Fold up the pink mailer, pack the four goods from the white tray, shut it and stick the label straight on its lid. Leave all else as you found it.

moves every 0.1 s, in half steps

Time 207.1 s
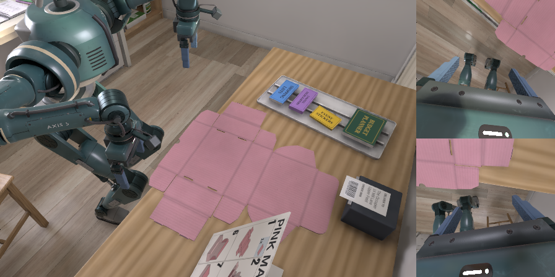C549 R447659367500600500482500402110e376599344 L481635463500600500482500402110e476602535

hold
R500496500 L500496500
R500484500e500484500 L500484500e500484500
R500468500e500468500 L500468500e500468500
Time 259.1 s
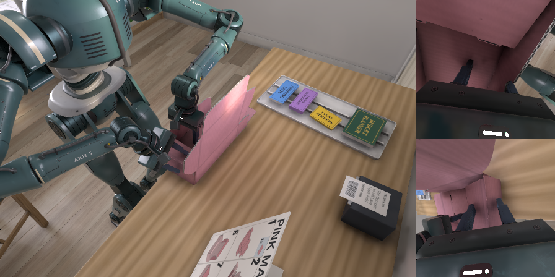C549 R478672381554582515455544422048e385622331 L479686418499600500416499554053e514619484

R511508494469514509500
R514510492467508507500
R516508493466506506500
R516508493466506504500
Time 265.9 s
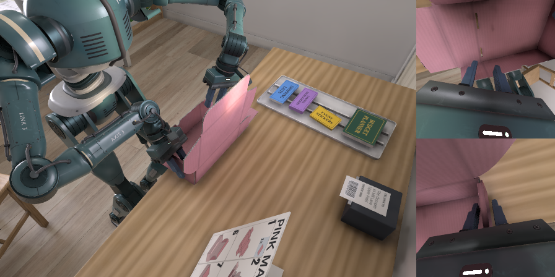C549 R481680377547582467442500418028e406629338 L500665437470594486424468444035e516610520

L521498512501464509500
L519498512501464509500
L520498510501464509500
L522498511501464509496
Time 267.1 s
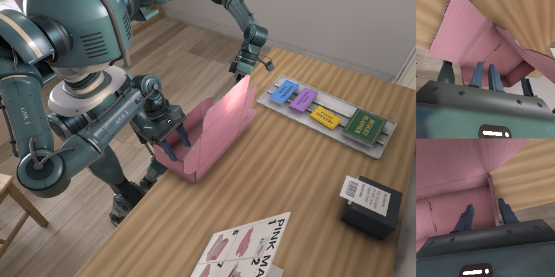C549 R478665386535591476442500418055e415624339 L518666444468585457489452413013e509611538

R523512545506500511500 L534526496475524499500
R523524545507500509500 L528524494475528497500
R517556534506500507500 L526522495476530495500
R514580520 L524522494476530495491
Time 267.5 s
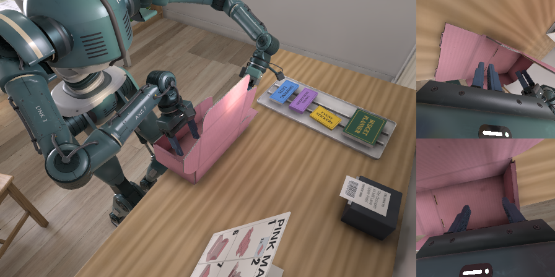C549 R483672395528594480442500418070e423629346 L525672443460576449472437428009e509617535

R506576511 L524524492478528496500e507518471
R502560505 L530524490478528496500
R501546503e496514505 L541524477479528498500
R502536501e497508503 L544526459483524500500
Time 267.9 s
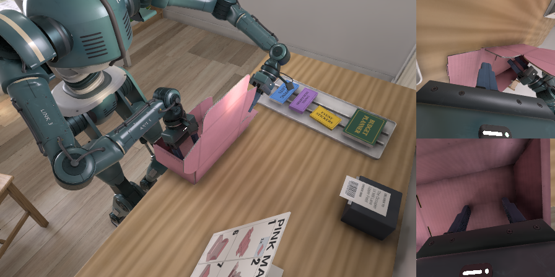C549 R484686397528594480442500418070e422634349 L532677440450568446457427447000e511622525

R502526501 L514522437489514500500
L480520430496504500500
L462512466501492498500
R502528501 L439506496506482496500
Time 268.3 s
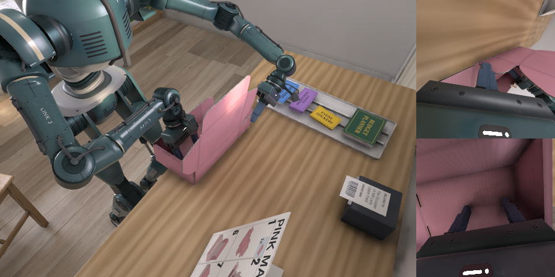C549 R484686397528594479442499419069e422634349 L532679432449566445455425452000e512625516

L428500498508476495500
L426496486508474495500
L434494476508472495500e491480546
L446492473508468495500e498476527
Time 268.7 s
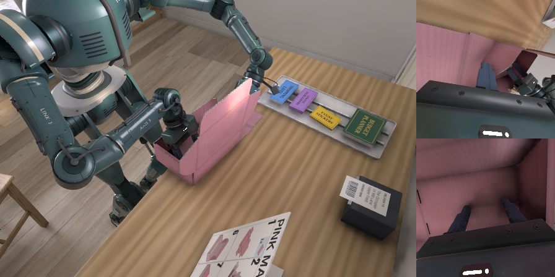C549 R484686396529593479441500419071e422634349 L518678431463572442462431439000e509622531

L457492468508468497500
L464496467510468497500
L473498464512468496500
L482500463514468497500
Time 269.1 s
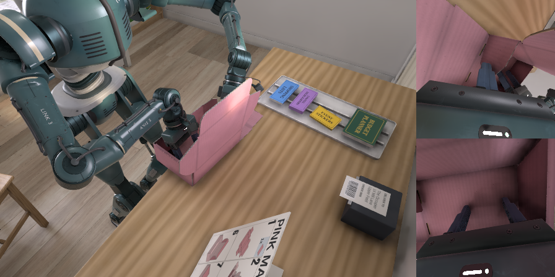C549 R484686396529593479441499419071e422634349 L509677424481578441476438426000e511619530

L489502461514468497500
L496502460514470497500
L506502457513470499500
L512502459513472501500
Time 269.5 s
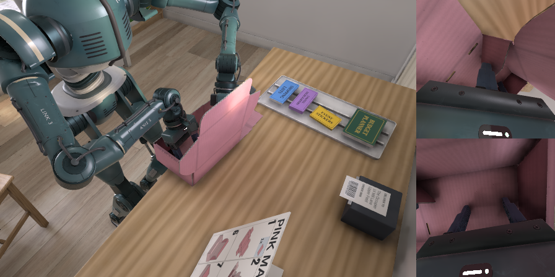C549 R484686396529593479441499419071e422634349 L508677415496585447493447416000e514620519

L509502476508484501500e508496462
L504500495502498501500
L499500519493514502500
L495500539487526501500
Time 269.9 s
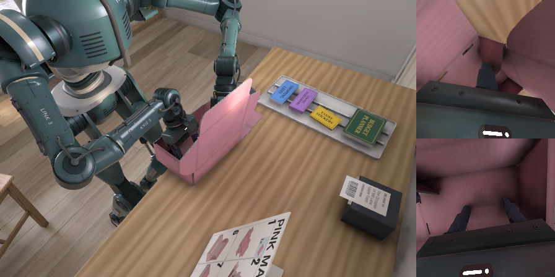C549 R484686396529593479441500419071e422634349 L509677414497586448495448415000e514619517

L499500547484532502500
L506500545483534504500
L517504543485534505500
L524504544485532505500
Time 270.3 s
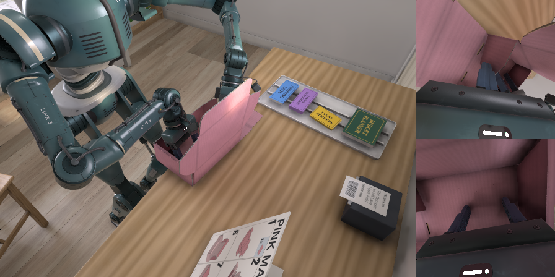C549 R484686396529593479441500419071e422634349 L510677424481578441477438425000e511618530

L523504556487526506500
L517506571490518505500
L503508585492510503500
L487512594495502502500
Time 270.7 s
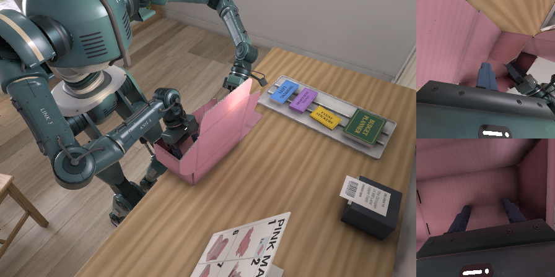C549 R484686396529593479441500419071e422634349 L513677440470572438469431435000e505617542

L470512593493498502500
L455510588492494503500
L437508574489490506500
L430506559489488506500
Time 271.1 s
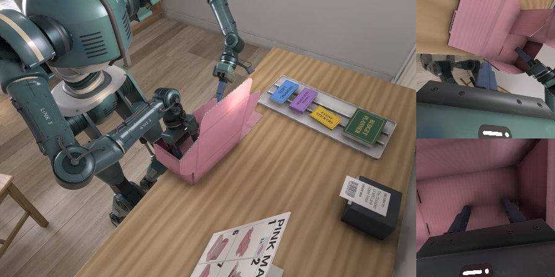C549 R484686396529593479441500419071e422634349 L502679459472567431474426438000e493608559

L456504535494492504500
L488502508
L501502498499500502500
hold
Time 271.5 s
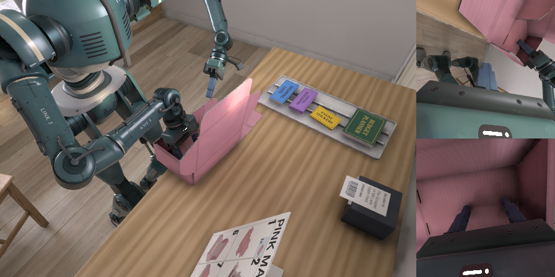C549 R484686396529593479441499419071e422634349 L496679464474564428477424440000e489604563

hold
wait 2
L505502498
hold
hold
